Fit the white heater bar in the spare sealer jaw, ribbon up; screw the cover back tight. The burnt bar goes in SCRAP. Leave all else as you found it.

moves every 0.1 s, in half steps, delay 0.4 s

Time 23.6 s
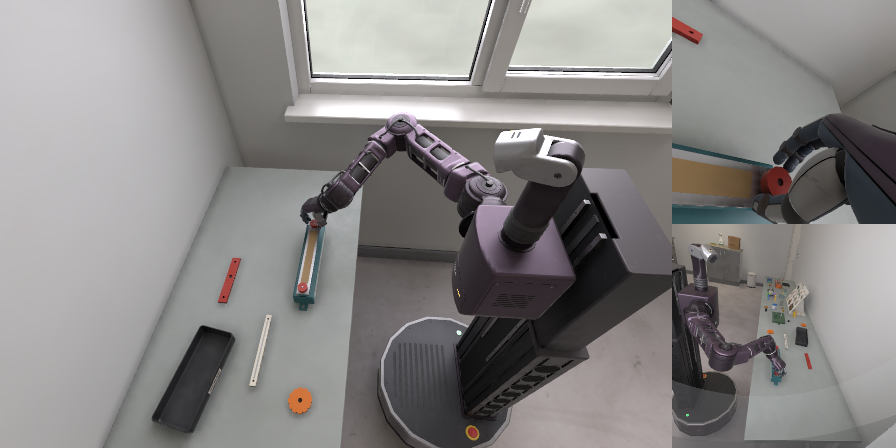C552 R474717423500600501417500556035t515514605i520561605m506562605r492533556l482533550e541658456

R488498535
R483498534
R473500524t499507499
R468500510t501510499
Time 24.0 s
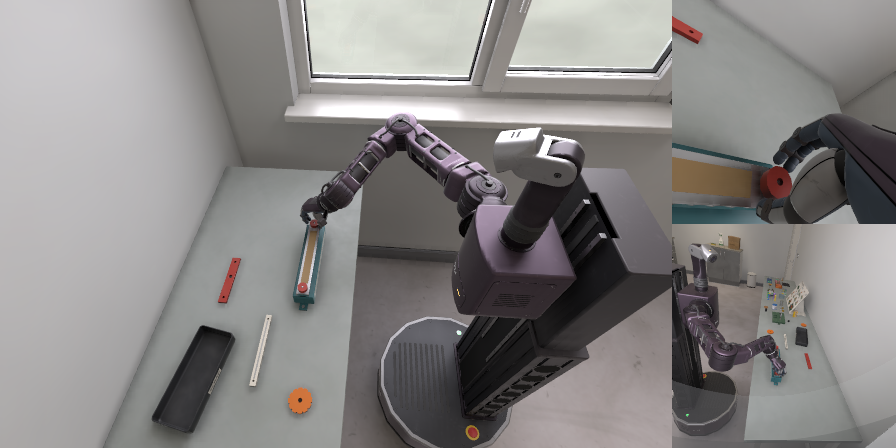C552 R474717424500600501417500556035t513514605i520561605m506562605r492533556l482533550e542658456

R466498493t503510499
R470498479t505509499
R482498468t507506499
R496500463t507501500
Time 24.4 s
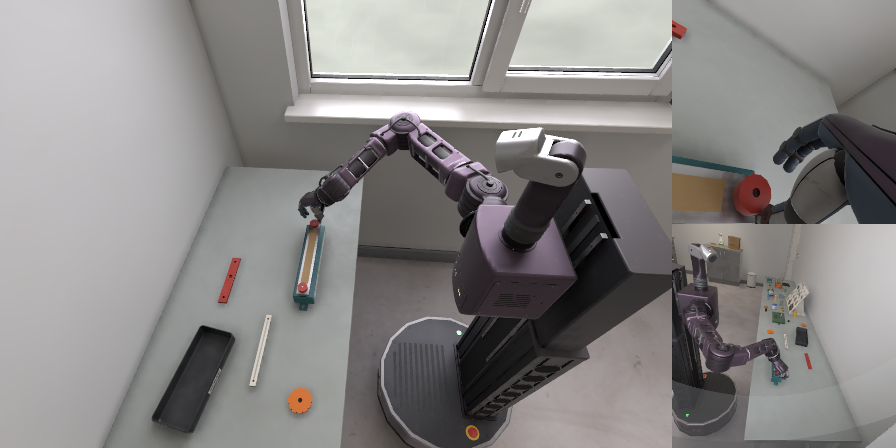C552 R470717430500600500418500557036t508513604i520561605m506562605r492533556l482533550e542658456

R512500465t506497501
R524500476t503495501
R532500490t501493502
R534500505t498492501
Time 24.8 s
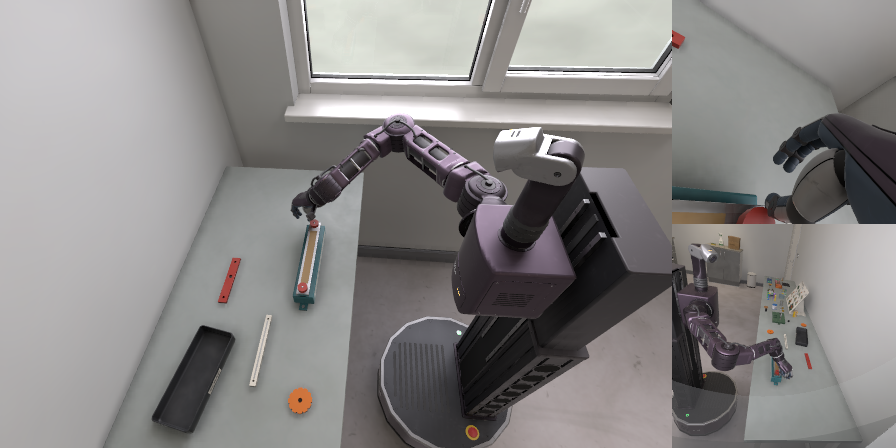C552 R466717427500600500417500556024t512524603i520561605m506562605r492533556l482533550e538658454

R527498516t496493501
R520500525t493493501
R505500533t490496501
R491500535t489502500
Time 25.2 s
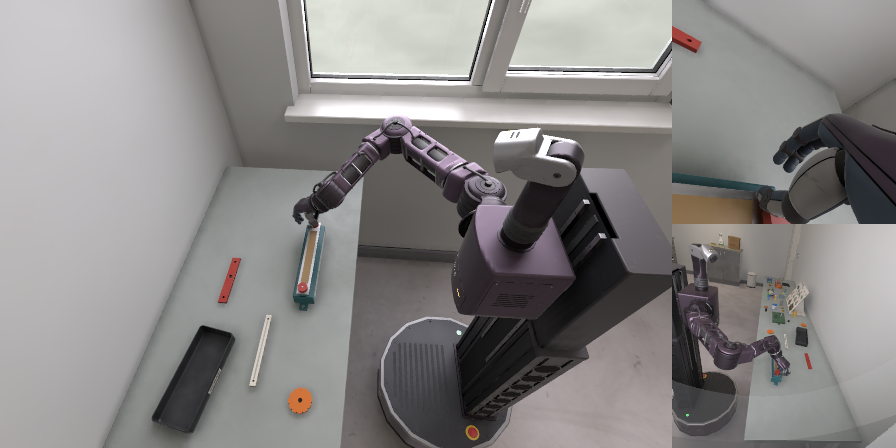C552 R470717423500600500417500556027t519522604i520561605m506562605r492533556l482533550e539658455

R477498526t490508499
R467498511t494511499
R468498494t499510499
R473498479t502508499
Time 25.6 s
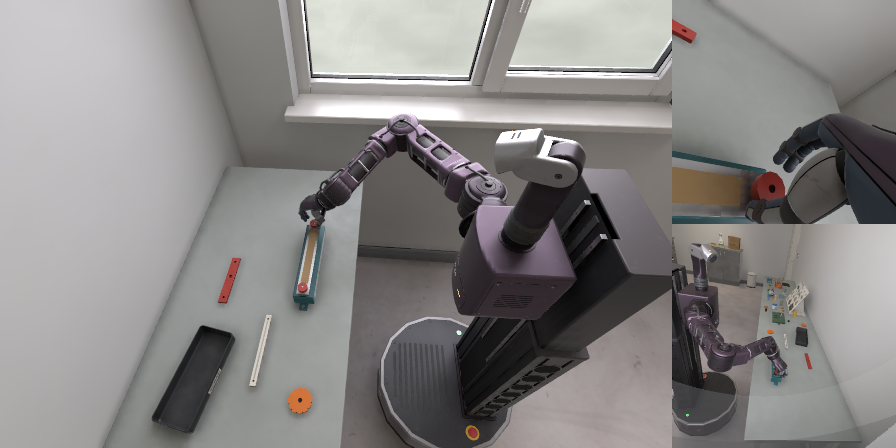C552 R473717427500600500417500556042t516507605i520561605m506562605r492533556l482533550e543659457

R486498470t505505500
R498498464t507501500
R513500467t508497501
R524500473t507493502
